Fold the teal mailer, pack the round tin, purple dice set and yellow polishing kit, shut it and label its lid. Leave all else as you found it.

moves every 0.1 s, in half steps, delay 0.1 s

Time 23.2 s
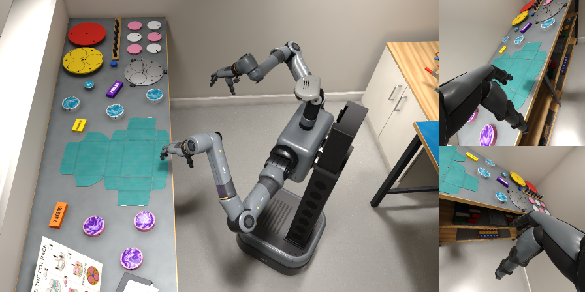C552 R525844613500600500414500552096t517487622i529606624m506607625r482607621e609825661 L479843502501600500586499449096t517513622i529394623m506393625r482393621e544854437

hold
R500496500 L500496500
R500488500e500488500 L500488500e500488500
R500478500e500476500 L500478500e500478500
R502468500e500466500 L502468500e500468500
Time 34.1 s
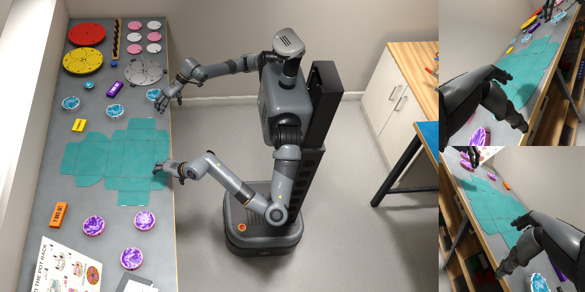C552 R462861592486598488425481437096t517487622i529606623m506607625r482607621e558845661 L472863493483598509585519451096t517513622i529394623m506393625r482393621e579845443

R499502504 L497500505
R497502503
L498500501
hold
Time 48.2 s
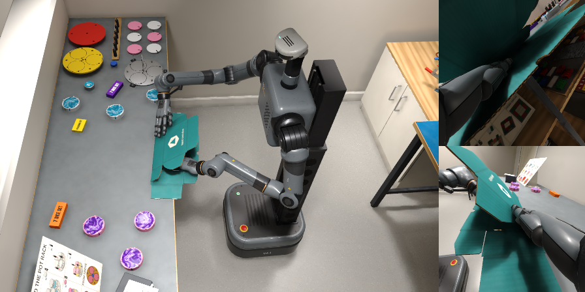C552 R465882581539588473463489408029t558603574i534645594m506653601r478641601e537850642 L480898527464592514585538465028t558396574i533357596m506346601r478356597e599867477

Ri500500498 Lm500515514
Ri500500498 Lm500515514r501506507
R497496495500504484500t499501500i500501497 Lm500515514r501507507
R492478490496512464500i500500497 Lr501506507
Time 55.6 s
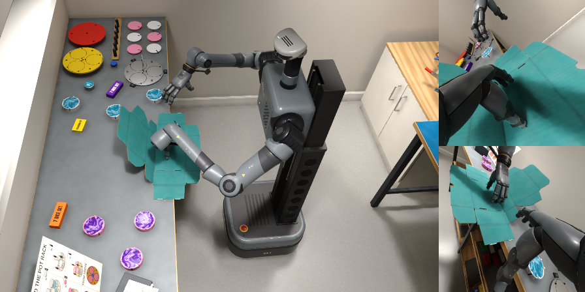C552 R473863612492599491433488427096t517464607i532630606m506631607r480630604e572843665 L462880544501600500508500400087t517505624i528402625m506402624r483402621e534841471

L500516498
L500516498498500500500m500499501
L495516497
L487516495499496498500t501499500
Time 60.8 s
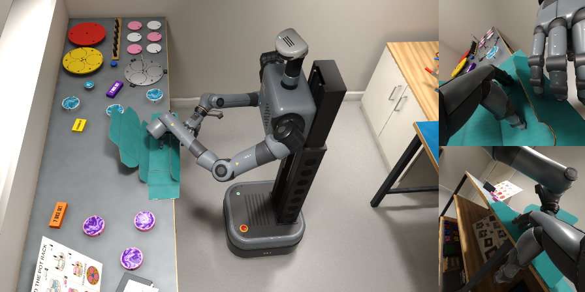C552 R487882559470586458451449430096t517481619i530613620m506613621r481619616e593866627 L453882561498600501512502401090t515507623i528402626m506400623r483400621e526838486

R563520503493504502500r500496502e580468503 Lt501498500
R549526501496502501500r500498501e561472504
R522516501e530484505
R502506500498498500500e505496503 Li500499500
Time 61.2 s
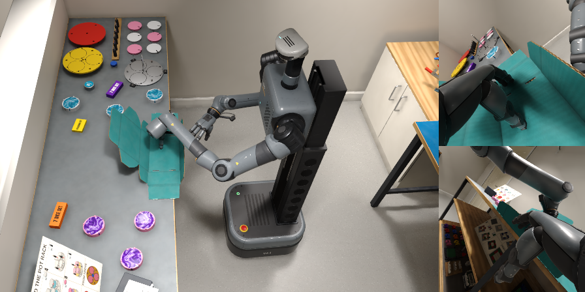C552 R500885559466583455451444433096t517481619i530613620m506613621r481613618e609860628 L453882561498600501512501401090t515508623i528402625m506400623r483400621e526838486

Re500500502
hold
hold
R496504501
hold
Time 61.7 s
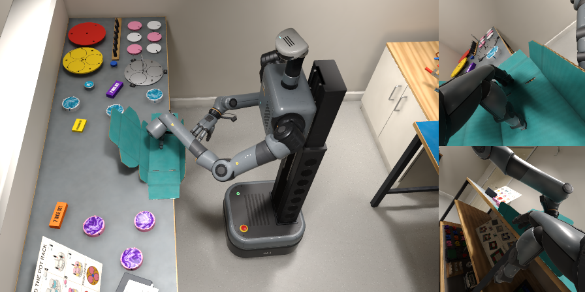C552 R501885559467583454451443433096t517481619i530613620m506613621r481613618e610859628 L453882561498600501512501401090t515508623i528402626m506400623r483400621e526838486

R493506502
R491506502
hold
hold
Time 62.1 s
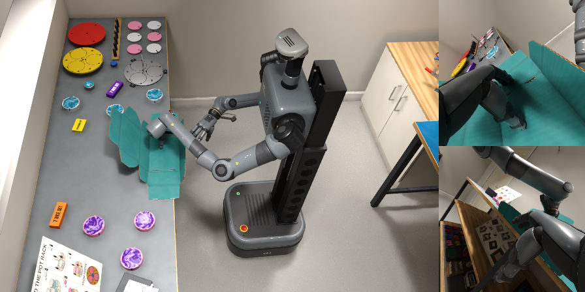C552 R501886560467583454451444433096t517481619i530613620m506613621r481613618e609860629 L453882561498600501512501401090t515508623i528402626m506400623r483400621e526838486

hold
R492522543495502505500
R488542585487506509500e504466579
R481552606486506509500e499466574
R475554605488506507500e493484537
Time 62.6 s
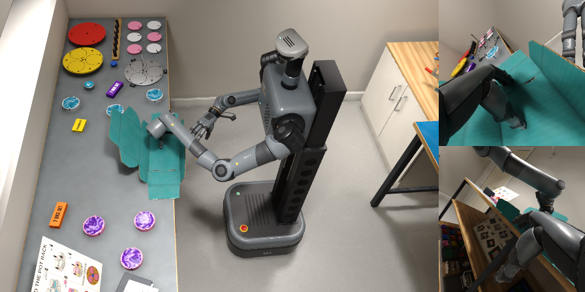C552 R499891571462578451452438438096t517481619i530613620m506613621r481613618e609854641 L453882561498600501512501401090t515508623i528402625m506400623r483400621e526838486

R471554602490506508500e492504500
R472554600490506508500
R472554600490504506500
R469552593493502504500
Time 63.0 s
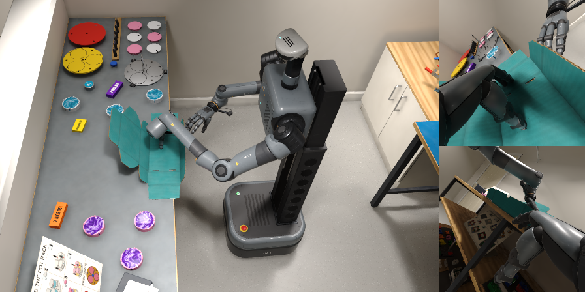C552 R495901591455573447454431444096t517481619i530613620m506613621r481613618e608856640 L453882561498600501512501401090t515508623i528402626m506400623r483400621e526838486

R464532555495502503500
R459512515
R455504498
R456504496
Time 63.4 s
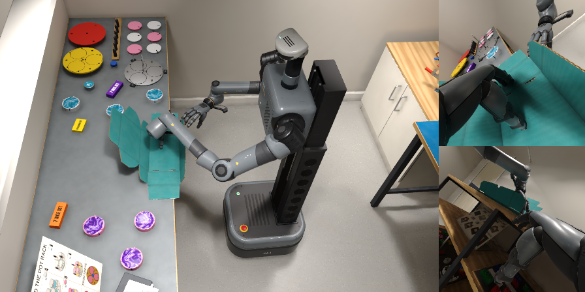C552 R488907604452569445455427448096t517481619i530613620m506613621r481613618e600860638 L453882561498600501512501401091t515508623i528402626m506400623r483400621e526838486

R456502496
R459498498
R472478504502498499500
R487456511503496497500e500482535
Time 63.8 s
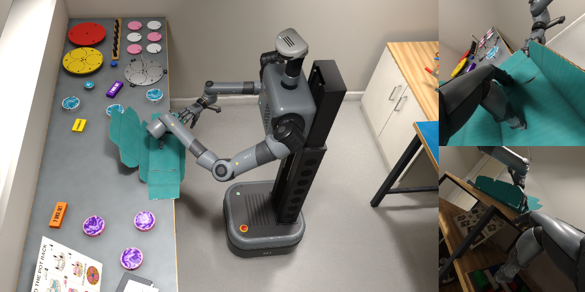C552 R479907603453569445455428448096t517481619i530613620m506613621r481613618e592862639 L453882561498600501512501401091t515508623i528402626m506400623r483400621e526838486

R493444513505494495500
R493442511506492493500
R489440502508490494500
R488442491508488494500
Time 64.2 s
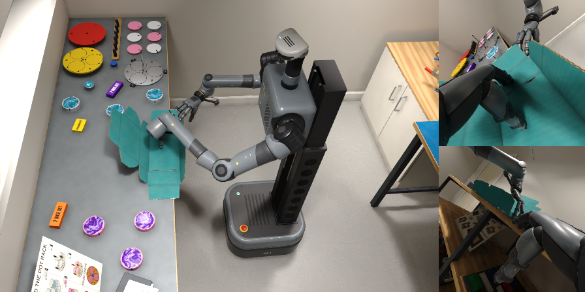C552 R478894606458573446455432442096t517481619i530613620m506612622r481613618e591856649 L453882561498600501512501401091t515508623i528402626m506400623r483400621e526838486

R487448476510486492500
R489454467510484492500i500504498m500502499
R492466465508486494500i501508496
R493484476505492495500i501509496 L501530494
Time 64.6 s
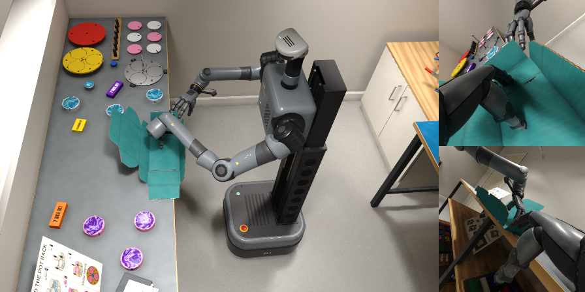C552 R477884602467579448458438433096t517481619i529606623m506613621r481613618e587852655 L453882561498600501512501401091t515508623i528402626m506400623r483400621e526838486

R494508501500502500500i501508496 L501518496
R497528528493510504500i501507497m500499501 L501504496
R505544557488514507500 L501490496
R510550568488516507500i500501499m500499500 L502478499t501499501
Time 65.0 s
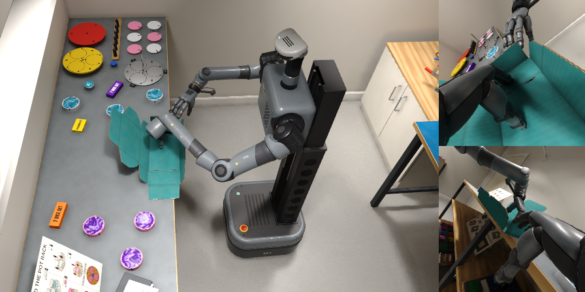C552 R476885603466578447458437435096t517481619i530616618m506614621r481613618e589854654 L453881561500600501512501401090t516506623i528401625m506400624r483400621e526838486

R510534546493510504500i500498501 L502478499t501500500i500499499
Ri500496502
hold
L498502500t500501500
